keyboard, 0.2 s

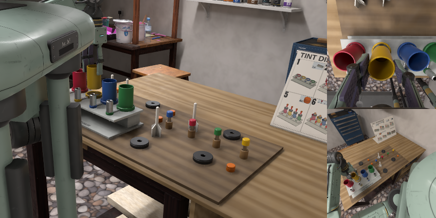R -228 321 1181, 0 100 0, 77 0 -64, 48. Base. Camera 498, 2 36 93, 100 -6 0

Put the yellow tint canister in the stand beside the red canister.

> a1 f1 s1 x9
